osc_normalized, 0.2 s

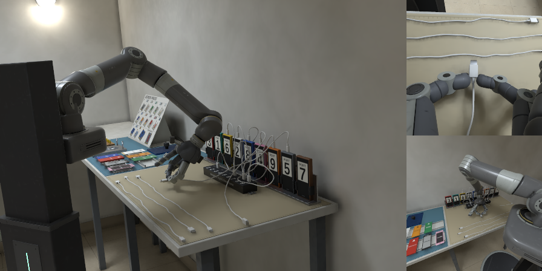R 418 -148 39, -38 55 -74, 72 68 14, 8, tips 0 -18 158, 30 113 166, 0 14 161, -30 115 165. Base. Camera -992 -1081 537, 86 47 -19, 46 -88 -7

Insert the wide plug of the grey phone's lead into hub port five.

[0.000, 0.000, 0.015, 0.000, 0.000, 0.000, 1.00, 0.000, 0.000, 0.000, 0.000, -0.028, 0.018, 0.000, 0.000, 0.000, 0.000, -0.037, 0.028, 0.000, 0.000, 0.000]
